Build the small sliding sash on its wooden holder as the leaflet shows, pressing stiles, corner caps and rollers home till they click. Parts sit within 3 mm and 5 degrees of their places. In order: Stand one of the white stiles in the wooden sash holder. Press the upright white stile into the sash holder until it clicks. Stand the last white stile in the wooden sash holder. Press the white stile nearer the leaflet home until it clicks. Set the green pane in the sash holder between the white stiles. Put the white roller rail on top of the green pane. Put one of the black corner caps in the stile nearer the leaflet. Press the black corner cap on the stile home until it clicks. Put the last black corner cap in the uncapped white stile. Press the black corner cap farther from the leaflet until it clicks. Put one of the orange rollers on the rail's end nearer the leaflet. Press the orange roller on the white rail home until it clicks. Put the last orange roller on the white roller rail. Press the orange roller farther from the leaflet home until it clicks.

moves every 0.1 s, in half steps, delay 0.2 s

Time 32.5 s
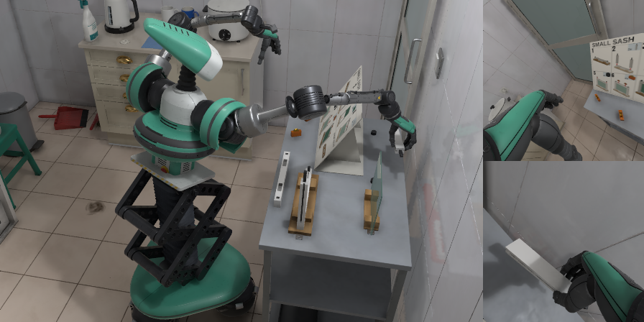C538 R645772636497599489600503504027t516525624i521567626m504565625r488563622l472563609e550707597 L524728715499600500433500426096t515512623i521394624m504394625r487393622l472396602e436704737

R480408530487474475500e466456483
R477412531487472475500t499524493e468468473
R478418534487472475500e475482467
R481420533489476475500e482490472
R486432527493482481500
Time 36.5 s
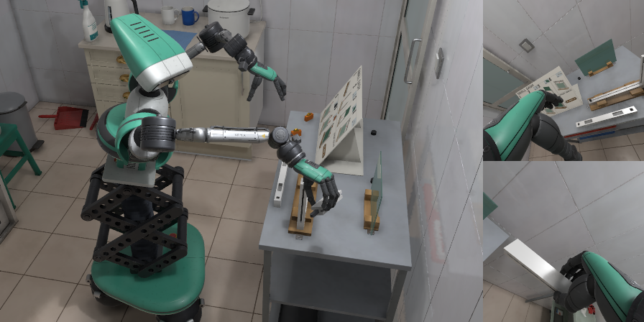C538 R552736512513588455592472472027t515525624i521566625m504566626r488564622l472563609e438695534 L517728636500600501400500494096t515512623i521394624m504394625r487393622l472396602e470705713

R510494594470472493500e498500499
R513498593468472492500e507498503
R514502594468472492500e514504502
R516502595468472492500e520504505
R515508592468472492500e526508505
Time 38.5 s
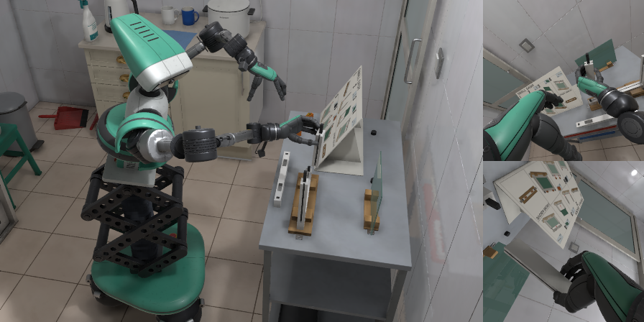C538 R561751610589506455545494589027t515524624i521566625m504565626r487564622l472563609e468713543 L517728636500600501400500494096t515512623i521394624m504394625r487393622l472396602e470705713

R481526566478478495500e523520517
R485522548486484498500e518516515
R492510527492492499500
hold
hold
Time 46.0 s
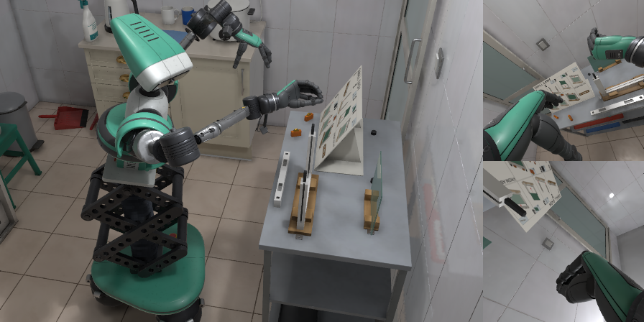C538 R560706600593490463535488593000t515540624i521550625m504550625r487551621l472553609e451706532 L505707659500600501400500494096t515512623i521394624m504394625r487393622l472396602e457698730

R492434362521504488500e449532466
R490460401515502491500e467528476
R494478445509502495500
R497492481t501505498i501500500
hold
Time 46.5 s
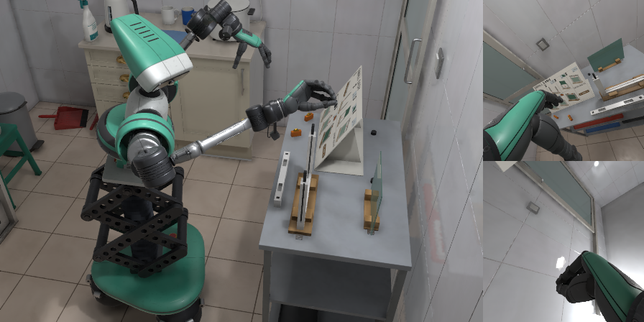C538 R561685560590486458535463586000t514539625i521548625m504549625r487551621l472553609e435714521 L505707658500600501400500494096t515512623i521394624m504394625r487393622l472396602e457698730

Rt501504499i500501500
Rt501504499
R498500499
R498496486503500499500
R495490458505500498500
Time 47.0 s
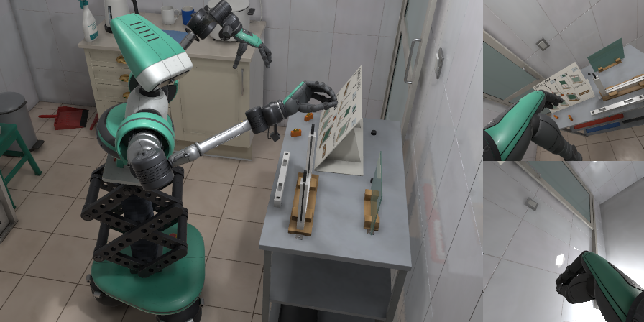C538 R561684558589486457535462585000t514539624i521549625m504549625r487551621l472553609e435715521 L505707659500600501400500494096t515512623i521394624m504394625r487393622l472396602e457698730

R490484421512500497500e478526486
R485486388520498496500e471542481
R480496364526496496500e473562477 L498498499
R478518354529492500500e475578478
R481542362533490504500t500504498
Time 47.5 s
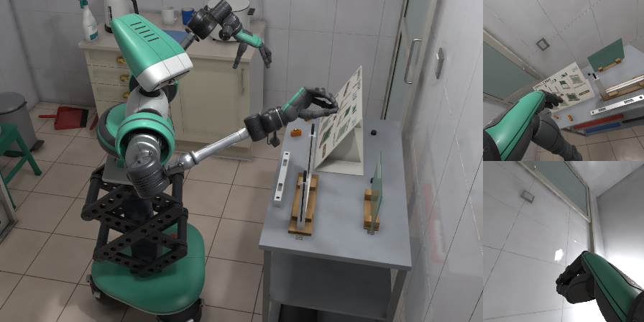C538 R558681539589488457533452581000t514539624i521549625m504549625r487551621l472553609e429724516 L505707659500600501400500494096t515512623i521394624m504394625r487393622l472396602e457698730

R492568382536486508500
R504582414535482509500i501501500e514590498 Le500500500
R513590447530478511500e526584505
R525596474527478514500e531572510
R525562494521482512500e528544511
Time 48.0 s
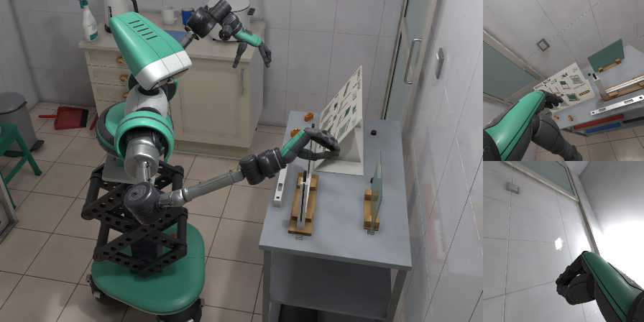C538 R556698509595505468527431567000t514539624i521548625m504549625r487551621l472553609e430748514 L505707659500600501400500494096t515512623i521394624m504394625r487393622l472396602e458698730

R517550506515486511500e522530510
R506524505508492506500
R501508503
hold
hold
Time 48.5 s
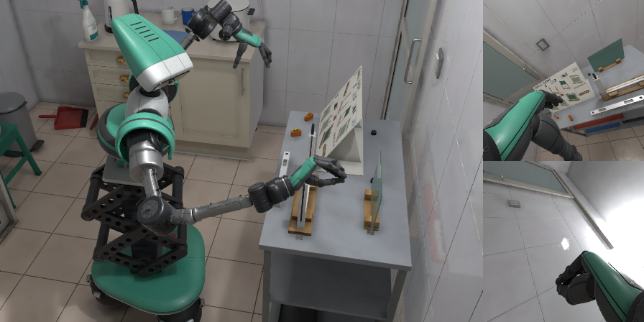C538 R562713509597517483524424560000t514539624i522548625m504549625r487551621l472553609e435755516 L505707659500600501400500494096t515512623i521394624m504394625r487393622l472396602e457698730

hold
hold
R503506503502496501500
R511524509506490505500e516516507
R522546523513484510500e529528513
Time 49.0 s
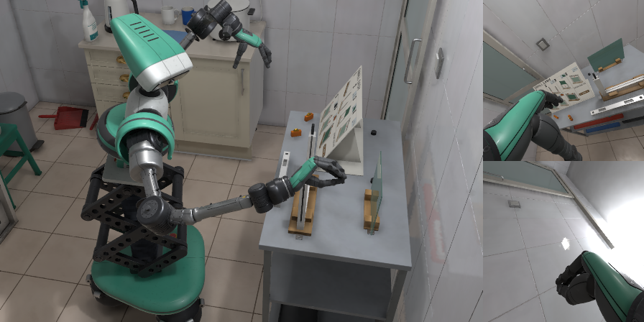C538 R562713509597518483524424560000t514539624i522548625m504549625r487551621l472553609e435755516 L505707659500600501400500494096t515512623i521394624m504394625r487393622l472396602e457698730

R536564542517476516500e543534522
R548574570519466522500e559534531
R555576602519460526500e572530539
R557572631515454529500e580522547
R551560650512452532500e584508553
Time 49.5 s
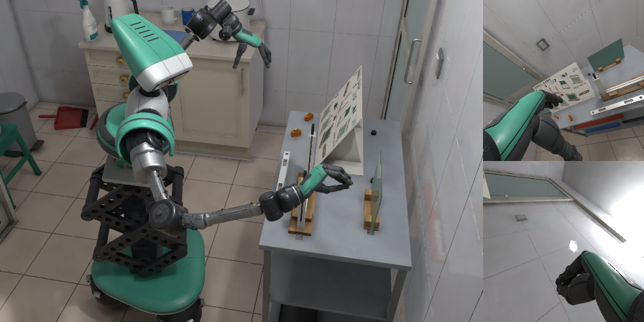C538 R569726519595529504522420556000t514539624i522548625m504549625r487551621l472553609e444761521 L505707659500600501400500494096t515512623i521394624m504394625r487393622l472396602e457698730

R541544657505454533500e580496556
R528528647499458530500e572486554
R515518623497466527500e558482546
R506508588495476520500e540482533
R501502551497486512500e522488519
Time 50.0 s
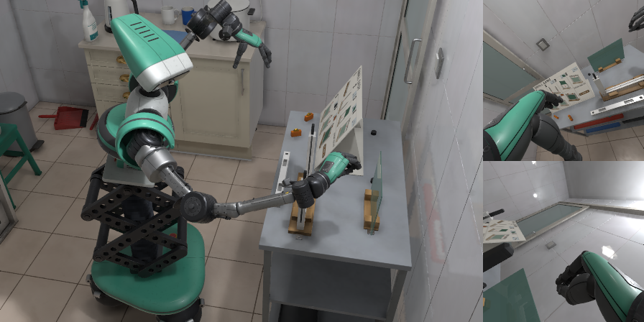C538 R580742559573553543521422559000t514539624i522548625m504549625r487551621l472553609e465763535 L505707659500600501400500494096t515512623i521394624m504394625r487393622l472396602e457698730

R500502520e509496509
hold
R498498499500500500500
hold
R500498500
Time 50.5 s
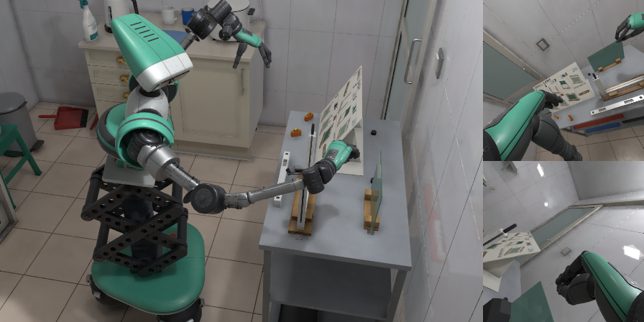C538 R581744572562561550522426563000t514539624i522548625m504549625r487551621l472553609e471760540 L505707659500600501400500494096t515512623i521394624m504394625r487393622l472396602e457698730

R502498510499498502500
R501500538497490507500
R498500572491482516500
R494498605485474524500e544468548
R485492629478468530500e554454566
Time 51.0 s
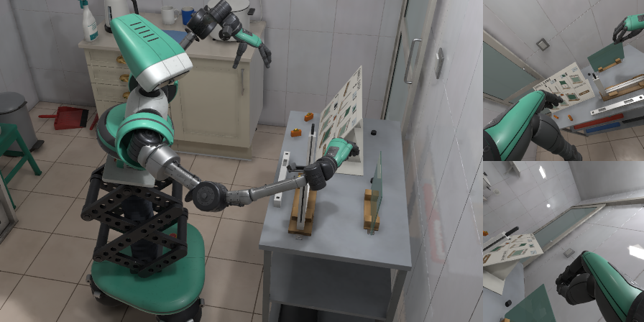C538 R580744578557564552521428566000t514539624i522548625m504549625r487551621l472553609e472759542 L505707659500600501400500494096t515512623i521394624m504394625r487393622l472396602e457698730

R473484642469466534500e555436578
R461474636459470537500e548420583
R451468618450478537500e537412587
R446460596448486533500
R448458571448494527500
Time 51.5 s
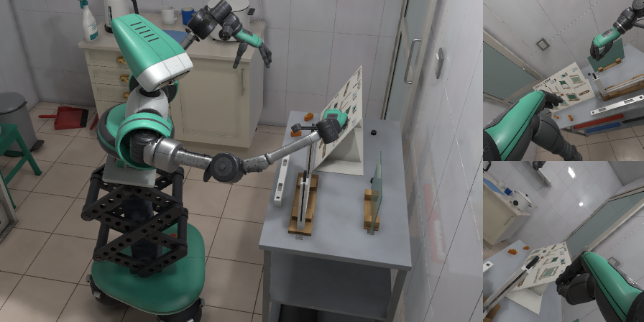C538 R572742611521589541518456588000t514539624i522548625m504549625r487551621l472553609e485745559 L505707659500600501400500494096t515512623i521394624m504394625r487393622l472396602e457698730

R456460548454500519500
R465466528466502511500
R478478514480502506500
hold
hold
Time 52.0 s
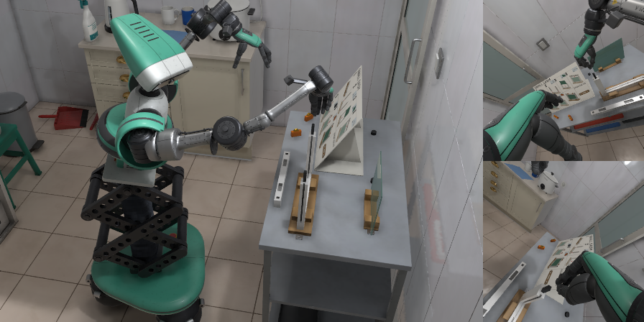C538 R559732625502600502520498598000t514539624i522548625m504549625r487551621l472553609e487724579 L505707659500600501400500494096t515512623i521394624m504394625r487393622l472396602e457698730

hold
hold
R497516501
R496532500502500501500
R498542499
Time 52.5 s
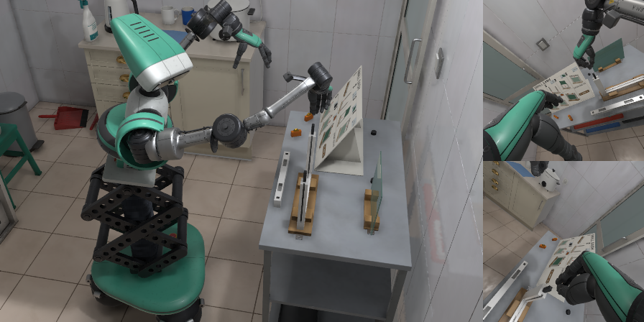C538 R559733625502600501520499598000t514539624i522548625m504549625r487551621l472553609e487725578 L505707659500600501400500494096t515512623i521394624m504394625r487393622l472396602e457698730

R499538497
R498524499
hold
hold
hold
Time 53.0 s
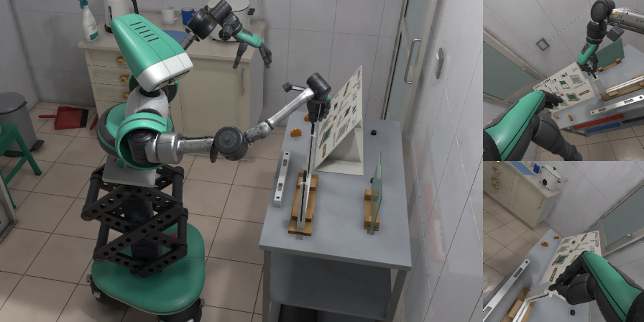C538 R559741625501600502520498598000t514539624i522548625m504549625r487551621l472553609e488731573 L505707659500600501400500494096t515512623i521394624m504394625r487393622l472396602e457698730

R500500500
R502504501
R502508501
R503510499
R503510499
R503510499
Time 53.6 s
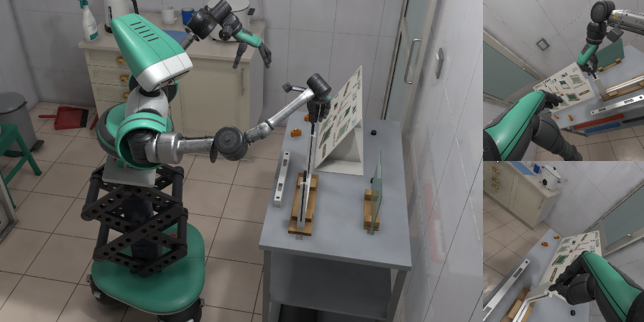C538 R559742625501600502520498598000t514539624i522548625m504549625r487551621l472553609e488732573 L505707659500600501400500494096t515512623i521394624m504394625r487393622l472396602e457698730

R500512500
R500512500
R498510499
R498512499t502517494i499494497m500497499
R500516500t503519493i498490495m501494498r500496500l500496500
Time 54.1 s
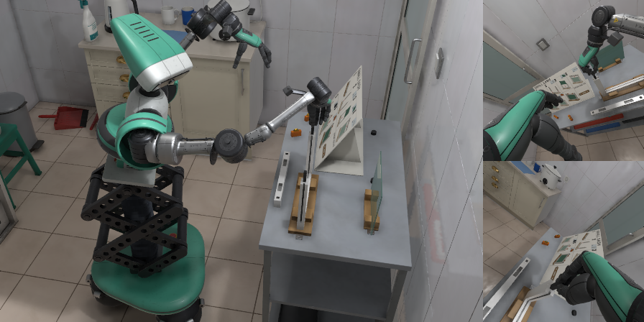C538 R559745625501600502520498598000t514539624i522548625m504549625r487551621l472553609e488734572 L505707659500600501400500494096t515512623i521394624m504394625r487393622l472396602e457698730

R502520501t502512496i499494497m501496499
R503524499t502505499i500498499m500497500
R503530497
R505534498i499497499m500498500
R505536498
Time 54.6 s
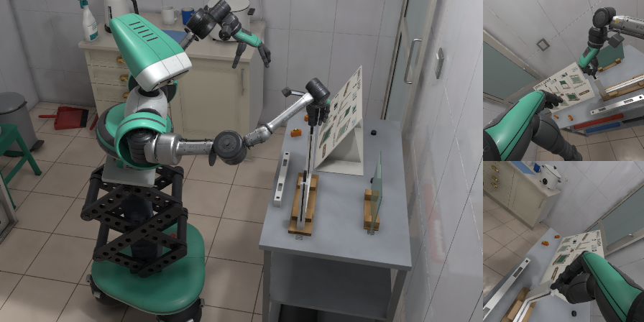C538 R559745625502600502520497598000t513542623i522547624m504548624r487547621l472549610e488735571 L504707659500600501400500494096t515512623i521394624m504394625r487393622l472396602e457698730

R505538498
R506540496
R505538498
R504504500499500502500 L506502501
hold
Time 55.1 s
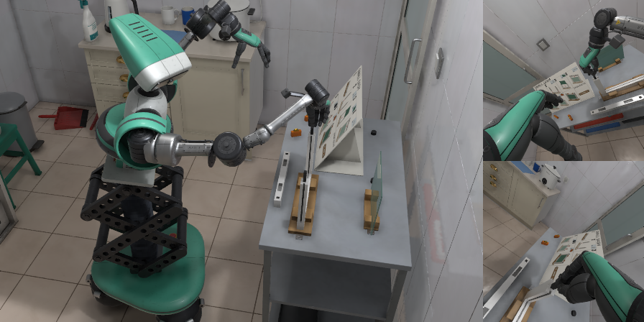C538 R559746625503600503520497598000t513541624i522547625m504547624r487547621l472549609e488736571 L504707659500600501400500494096t515512623i521394624m504394625r487393622l472396602e457698730

R504506500499500502500
hold
R501506503
hold
R501502503499500502500m500499500
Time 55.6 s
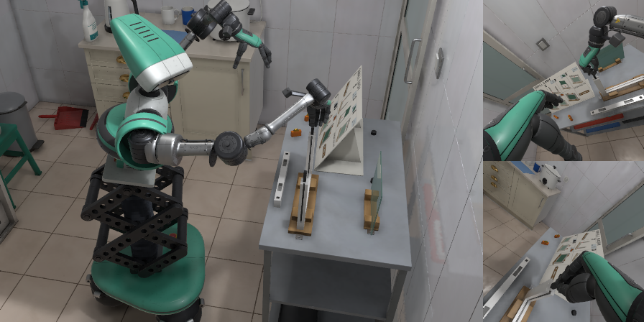C538 R559746624502600502520497598000t514542624i522547624m504547625r487547621l472549609e488735571 L505707659500600501400500494096t515512623i521394624m504394625r487393622l472396602e457698730

R501488503t501499500i500503501m500506501r500506501l499506501
R502472501499504502500t501489501i500515502m500513501r500512501l498513501
R509460491499520502500t500483501i501521502m500516501r500520500l500518500
R516458474497540501500i499518500m500515500
R525460459498550499500m500510500r500510499l501507499
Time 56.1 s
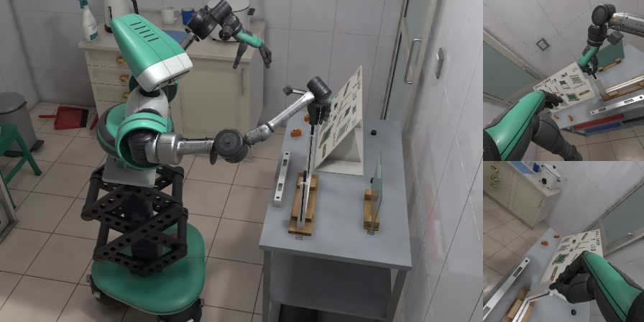C538 R560742624501600502523498597005t515536624i522555626m504556626r487556622l471558610e488731573 L505708659500600501400500494096t515512623i521394624m504394625r487393622l472396602e457698730

R532462449500552500500i499504499l501505499
R534466445500552500500r500502500
R533468447501548498500
R528474453499540497500l500501500
R521480463498530499500
